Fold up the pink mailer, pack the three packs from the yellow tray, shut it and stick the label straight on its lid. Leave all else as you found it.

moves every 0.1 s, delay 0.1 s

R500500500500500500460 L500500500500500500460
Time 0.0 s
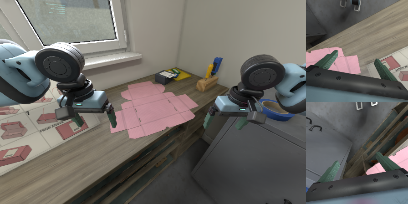C539 R562581311501600499400501503110e622536265 L446574309500600500400500503110e378531277

R493500498500500500460 L502503495500500499460
R482501495500500501460 L505509488500501498460
R470502493500500502460 L507514480500501496460
R461502491500501503460 L509518474499502495462
R456502489500501503500 L509517475499502495500
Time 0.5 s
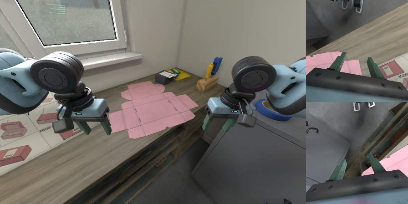C539 R552582309499600500400499504058e619536269 L449578302504600500400504504057e376533276

R455502489500501503500e478498520 L507513481500501496500
R455502489500501504500e477497519 L504508489
R456502489501500504500e476497518 L502503496500500499500
R463502491501500503500
R473502493
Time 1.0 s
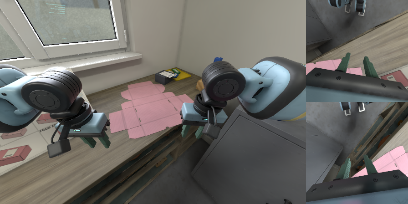C539 R528583303493600501400493505040e607535279 L452583295509600500401509506040e374536274

R485501496
R494500499500500501500
R498500500
hold
hold
hold
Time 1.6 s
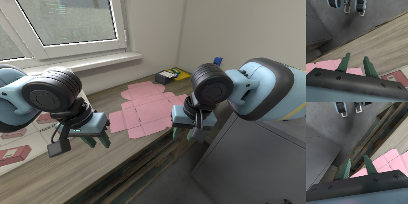C539 R522583302491600501401491505040e601535283 L452583295509600500401509506040e374536274

B501499501
B503496504
B507491509
B510486513
B513482517
B516478521
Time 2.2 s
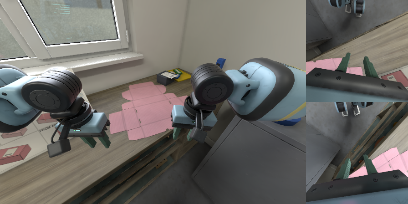C539 R522583301492600501400491505040e601535281 L452583295509600500401509506040e373536275

B519475525
B522472527
B524469530
B526467532
B527465534
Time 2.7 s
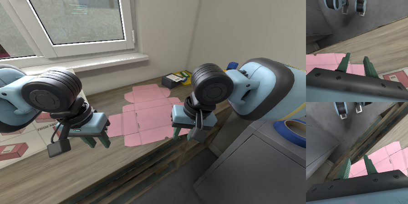C539 R522583302492600501400491505040e601535280 L452583295509600500401509506040e373536275

B527464535
B528464536
B528464536
B528464535
B527465534
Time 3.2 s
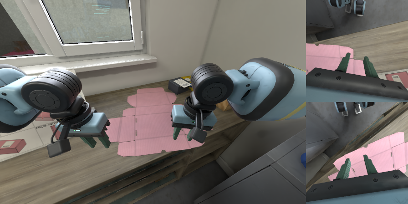C539 R522583301491600501401491505040e600535280 L452583295509600500401509506040e373536275

B526467533
B524469531
B522471528
B520474525
B517478522
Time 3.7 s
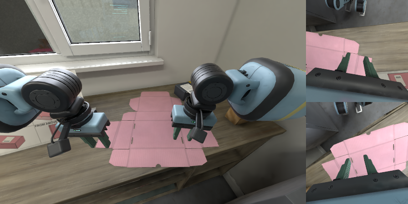C539 R522583301491600501401491505040e600535281 L452583295509600500401509506040e373536274

L499500500 B514482518
B511486514
B507490510
B504494505
hold
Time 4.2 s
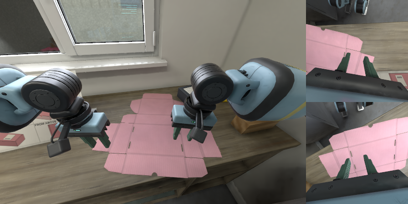C539 R522583301491600501401491505040e601535282 L452583295509600500401509506040e373536274

hold
hold
hold
hold
R500508500 L500508500
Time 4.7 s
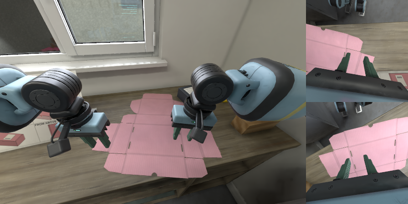C539 R522583301491600501401491505040e601535283 L452583295509600500401509506040e374536274

R500517500 L499517501
R501525501 L498525501
R501529501 L498529501
R501531500 L498531501
R501531500 L497531501
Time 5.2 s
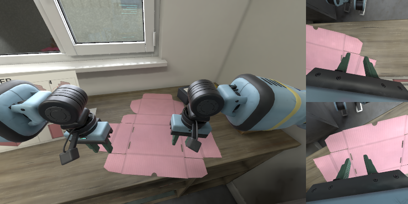C539 R523595302491600501400491505040e602540283 L451595296509600500401509506040e373541274

R502531501e502514499 L498531501
R501530501e502512499 L498530501
R501524501500501500500 L498524500
R501517500 L499517500
R500511500 L499511501e500501500
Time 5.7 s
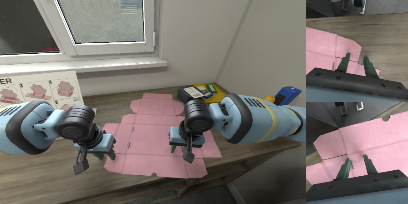C539 R523610302492600500401492506040e602548283 L450610296508600499401509506040e372549273

R500508500 L500507500
L500508500
hold
hold
R500510500 L503505500
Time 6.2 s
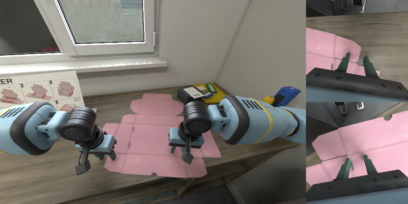C539 R523610302492600501400492506040e602549283 L450611297507600500400507506040e373549274

R500512500 L507503500
L509503500
L511503500
R500512500 L514503500
L516502499
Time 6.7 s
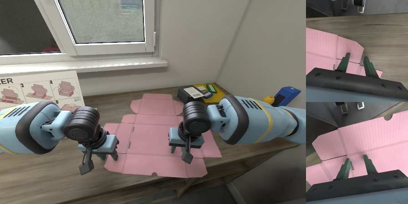C539 R524611302493600501400493506040e602549284 L452611297507600500400507506041e375549276

L512500500
L508498500
L507494500
L507490500
L508488500
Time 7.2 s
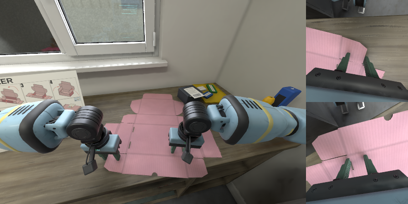C539 R524610302494600501400494506040e602549284 L454609296506600500400506505041e377549278

L509486500
L510485500
L512485500
L514486500
L516487500
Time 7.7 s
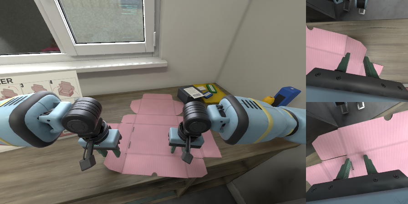C539 R524611302493600501400493506040e602549284 L457601296507600500400507505041e378546279

L518489500
L519491499e512493509
L522492499
L525495499
L529498499
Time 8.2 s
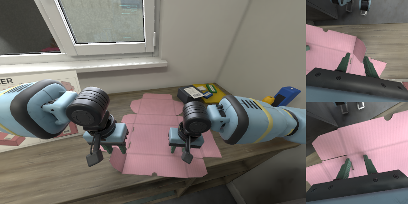C539 R524611302493600501400493506040e602549284 L464594296507600500400507505041e384541284

L532503498
L533511498
L532518498
L527527498e523512511
L520534499e519515508
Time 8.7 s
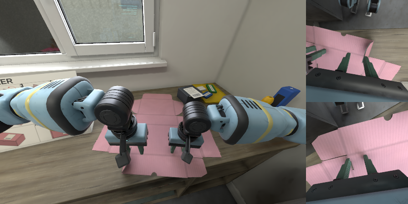C539 R523611302493600501400493506040e601549284 L481594295509600500401509506039e398541293

L509538501e510519504
L507528503e506516502
L504519506
L502511510
L501503524
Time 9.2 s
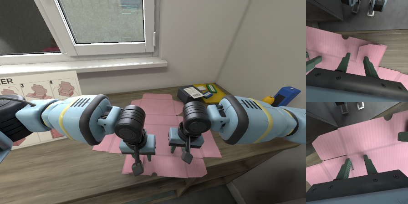C539 R523611302493600501400493506040e602549284 L486608296508600499401508506040e405549295

R500511500 L499500535
R500503500 L483499527
R503496498 L468499510
R519493490 L470502501e472498488
R537493482 L481507498e484499492
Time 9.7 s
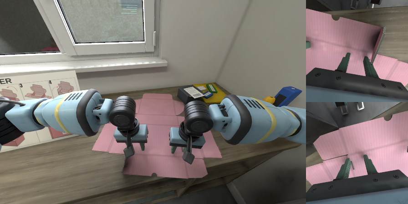C539 R525609301492600500400492506040e603549283 L477608305509600499401509505040e399549292

R546495478 L492510499
R542499479 L498510500
R528507485 L499510500
R514513494
R505511499
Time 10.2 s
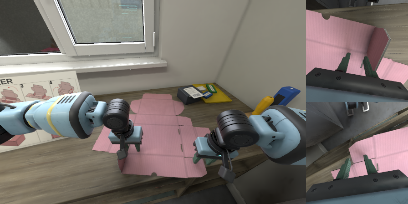C539 R544610291491600501401491506040e621549267 L474610305508600500401508506040e394549290

R501505500
hold
hold
R498504500 L499511500
R495505499500499500500e497497504 L499512500
R490505499e492500508
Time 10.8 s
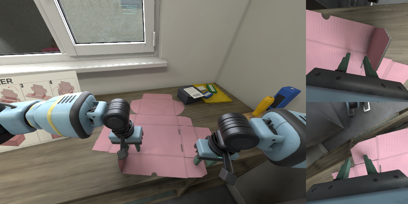C539 R545611291492600501401492506040e622550266 L474610305508600500400508506040e395549290

R486504500e490502510
R488502500
R492499501
R495496501
R495492501
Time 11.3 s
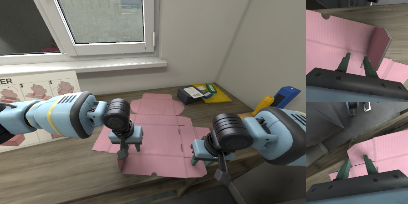C539 R542611291493600501400493505041e619548269 L473610305507600500400507506040e394549290

R494488501
R493486500
R492485501
R490486501
R488486501
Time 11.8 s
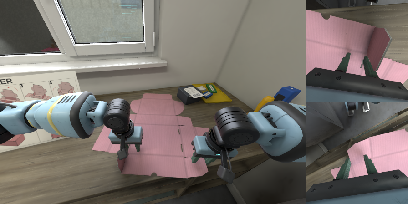C539 R541605291493600501400492505041e619546270 L473610305507600500400507506040e394549290

R486486501
R483488501
R481489501
R478492501
R475494501
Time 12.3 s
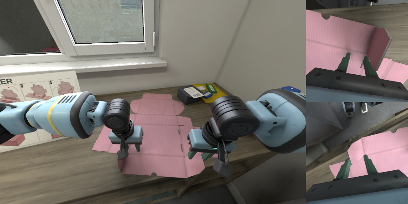C539 R535597291493600501400493505041e614542274 L473610305507600500400507506040e394549291

R471498501e480496516
R468503501499500502500e477497517
R465511501
R466519501
R472529500
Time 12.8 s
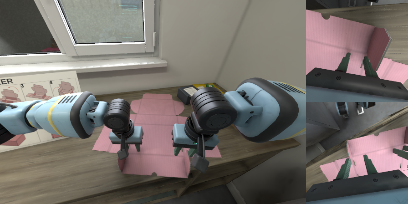C539 R521593292492600502400492505040e602539284 L474610306508600501400508506040e395549291

R480536500
R491540501
R493529505
R496519506
R499511510
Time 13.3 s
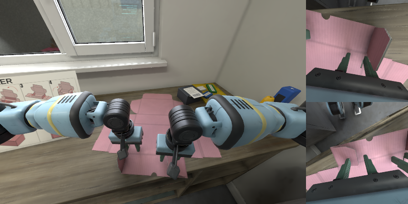C539 R511607293492600501400492505040e592548288 L474610305508600500400507506040e395549290

R501503523
R503501539e501497500 L499510500
R508500543e503496499 L499503500
R514499542e505497498 L498496503
R517497540e507498497 L491493520
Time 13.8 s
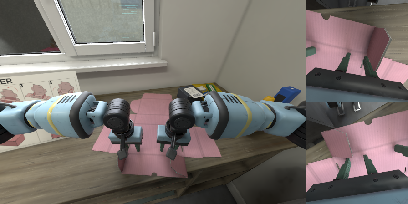C539 R513609305492600500400492505040e592548288 L474610305508600500400508506040e395548290

R518498540e502499499 L484494537
R518500540e500500500 L480497545
R517501538e498501501 L480498546
R514504527e498502501 L481497545
R511508516 L480497545
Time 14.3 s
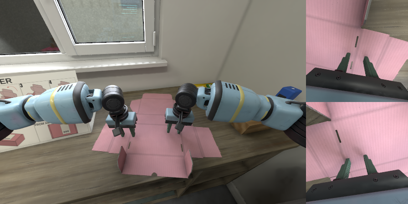C539 R523608327491600500400491505040e593547288 L465607323509600499401509506040e393547289

R506511507 L480499545501499500500
R502511502 L481502543
R501510501 L488509530
L494514515
L499512506
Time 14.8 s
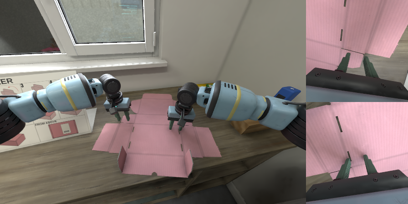C539 R525610332492600501400492505040e593549288 L455608345509600499401509505040e397549291

L500506503
hold
hold
R501511501 L504503501
R501512501 L507503501500499500500e504497502
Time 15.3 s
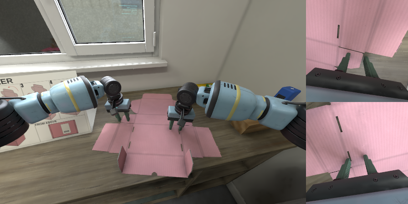C539 R525610332492600501400492505040e593549288 L455610347509600500400509505040e398550292

L512503500
L514503500
L512501500
L511498500
R500512501 L511494500
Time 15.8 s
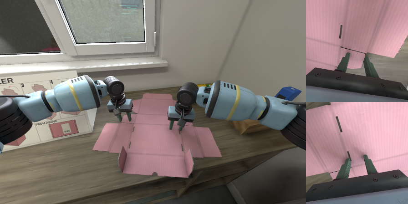C539 R526611332493600500400493505040e593549288 L457611347506600500400506503042e400549293

L511491499
L511488499
L512487499
L514486499
L515487499
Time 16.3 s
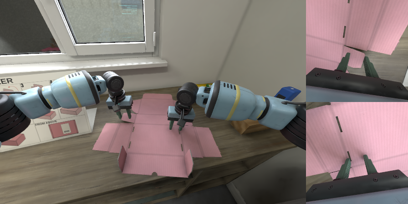C539 R526611332493600501400493505040e593549288 L458604347506600500400506504041e400547293

L517488499
L519489499
L520490499
L522493499
L523495499
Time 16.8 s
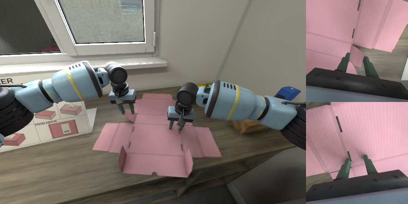C539 R526611332493600501400493505040e593549289 L463596347507600500400507504041e404543295

L526497499e515495505
L529500499
L532504498
L533511498
L532518499
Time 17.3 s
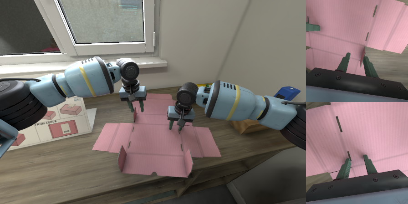C539 R525611332492600501400492505040e593549289 L477592346508600501400508504040e413540297

L527526499
L520533499
L511536499
L508528498e504511500
L504520495
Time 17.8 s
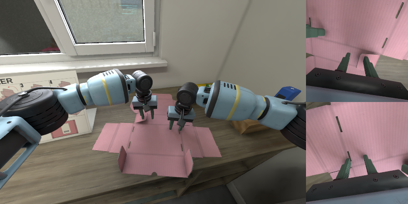C539 R526610332493600501400493505040e593549288 L489605345509600500400509504040e423547299

L501512491
L498503481
R501511501 L495501470
R501503501 L481500479
R504496502 L468499496e469497493
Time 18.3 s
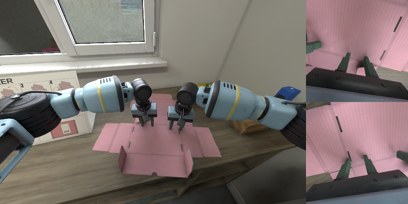C539 R525611332492600501400492505040e593549288 L487608335509600501400508504040e417548298

R520493510 L470502503e475498493
R536492517 L481506503e485502495
R545495520500499501500 L492510501e495505498
R543500519 L497511501e500505500
R529507513 L499509500
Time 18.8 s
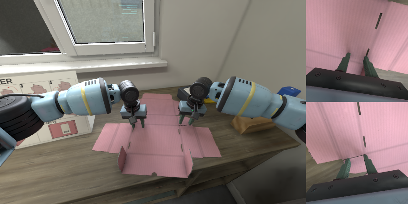C539 R541608339491600500400491504040e599548285 L476610336509600500400509504040e406549295

R514514507
R505511504 L499509500
R502505502
hold
hold
R497504501 L499511500
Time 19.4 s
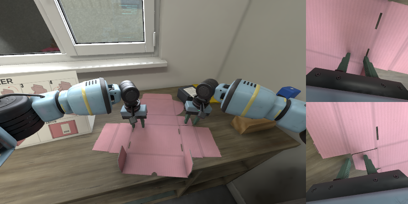C539 R547611341491600500401491504040e602549283 L476610336508600501400508504040e407549296

R493504501500501500500 L499512500
R488504502500501500500
R485504501
R488502501
R492499501
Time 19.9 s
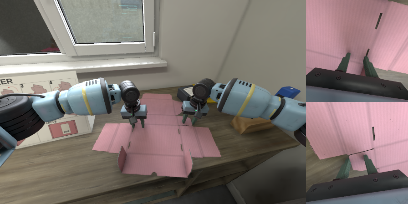C539 R545611342493600500400493506041e599550285 L476610336508600501400508504040e407549296

R492495500
R493491500
R492489500
R491487500
R489485500e497491502
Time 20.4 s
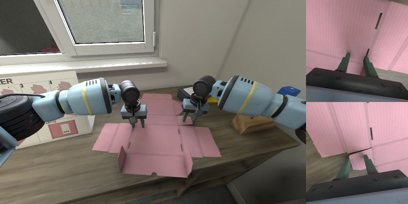C539 R544607342493600500400493506041e599548285 L476610336508600501400507504040e407548296

R487485501e495490503
R485487501
R484488501
R482489501
R479490501
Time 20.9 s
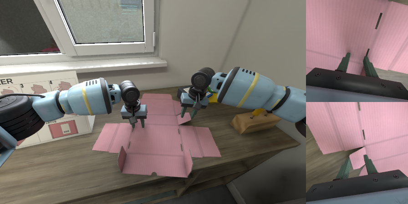C539 R540599342493600501400493506041e597544286 L476610336508600501400508504040e407549296

R476492501
R474496501
R471500501
R468504501
R466511501
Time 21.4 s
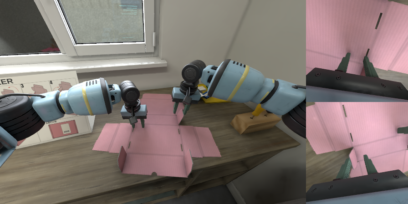C539 R529593343492600501400492505040e590541290 L476610336508600501400508504040e407549296

R466519501e476506508
R472528501
R480535501
R490539499
R491528498
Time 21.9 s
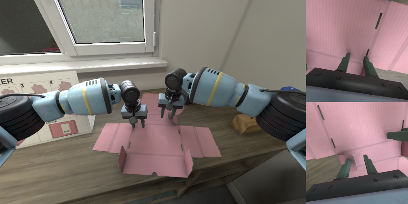C539 R514603343492600500400492505040e577544293 L476610336508600501400508504040e407549296

R495519496
R498511492
R500504480
R499502469499499500540e517497496 L499510500
R500500477500493500540e513496497 L499503500
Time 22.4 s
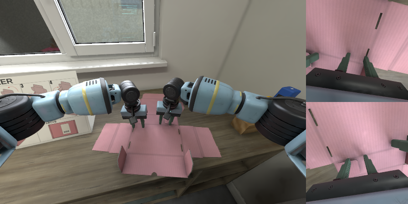C539 R513609337492600502400492505040e579549293 L476610336508600501400508504040e407549296

R501499493501486500540e505498499 L499495499499501499500
R501499501501483500540e502499499 L497492491501507501500
R501498501502482500530 L496491482503513502500
R502499500502482500500 L496493478503516503500
R502500501502482499500 L496494479503517504500
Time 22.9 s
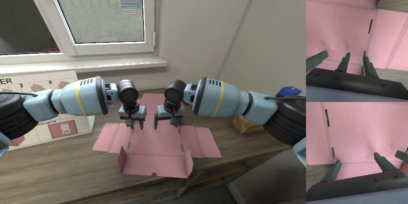C539 R513608333491600502403492477100e583547292 L475607330506600502402506517040e405547294

R502500502502482499500 L497494479503517504500
R501499501502482499500 L498494478502517504519
R501499501503482500500 L501496477502517503500
R501500501503482500500 L506498477502517502500e500495500
R502500501502482499500 L509499477502517502500e503494501
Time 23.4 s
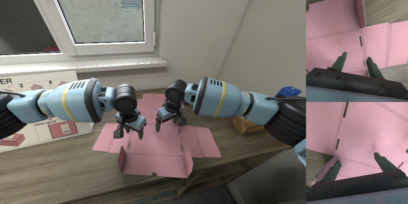C539 R514608333492600503417495445100e584548291 L474604318501600506412498548059e401544293

R502499501502483499500 L511499478501517502500e505496502
R502499501502483500500 L512500477501517502500e507498503
R502500501503482500500 L512501477501517501500e508498503
R501500501503482499500 L511500477502517501500
R501499501502482499500 L511500477502517501500
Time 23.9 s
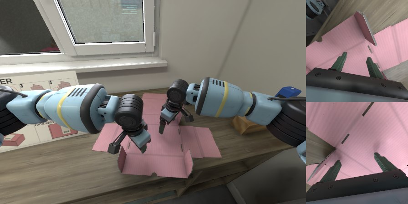C539 R515608334491599505440498420100e585548291 L480604306500600509432493573059e404542294

R501500501502482499500e501497500 L512500477501517502500
R502500501502482500500 L513500478501516502520
R502499501502482500500 L518500481501516501500
R501499501503483499500 L523500484501517501500
R501500501503483499500 L528501488501517502500
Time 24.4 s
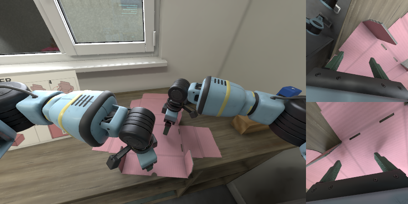C539 R516607334491599505470502404100e586547291 L489603294501599512459489591079e411541296

R502501501502483500500 L533501491501517502500e535497506
R502505501501487500500 L535501492501517502500e539496504
R501511501501492500500 L535501492501517502500
R500515500 L535504492501517502500
R500515500 L533508492500516502500
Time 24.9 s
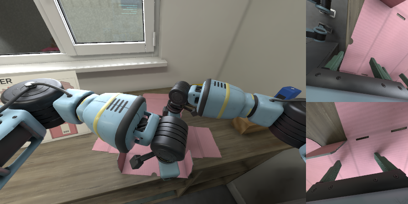C539 R516610335490599506494505400100e586548290 L507604289501599514491486599079e431540299

R500515500 L522513495500511501500
L510517499500505500500
L503513501500502500500
hold
L500501501
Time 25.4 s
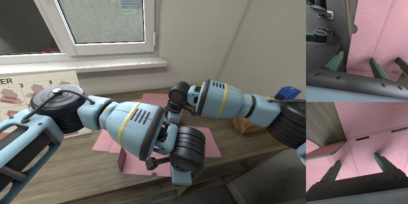C539 R516610335489599503494503400100e586549291 L515610288501599514506486599079e442544299

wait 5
L500500502
hold
hold
hold
R500516500 L502502506
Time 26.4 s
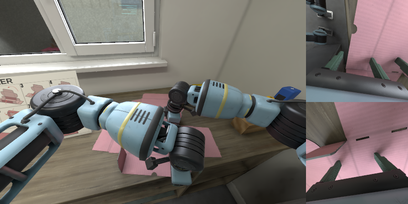C539 R516610335489599503494503400100e586549291 L515610288501599514506486599079e442544299

R500519500 L503503511
L503503514
L502501515
L501498511
R500519500 L501495511
